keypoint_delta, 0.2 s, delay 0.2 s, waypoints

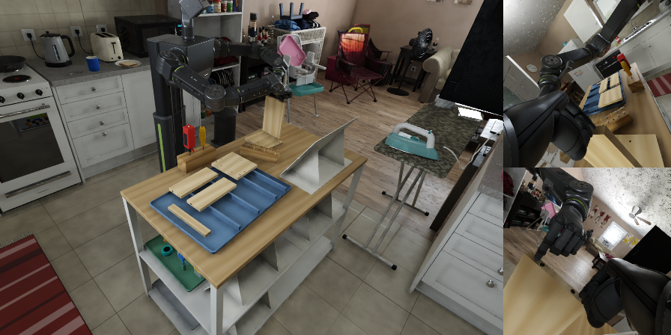R 212 580 1491, 15 94 30, 62 -33 71, 0, tips 18 37 67, 15 40 105, 5 37 62, -8 34 56, -19 33 51. L 146 581 1566, -16 94 -31, 18 33 93, 0, tips 18 -37 68, 15 -41 105, 5 -36 62, -8 -34 56, -19 -33 50. Base. Camera 1646, 4 57 82, 100 -7 0

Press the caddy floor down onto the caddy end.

R498518498499500502499500502t500500500i500500501m500499501r500500501l500500500 L498523501t500500500i500500500m500500500r500500500l500500500 B500500500
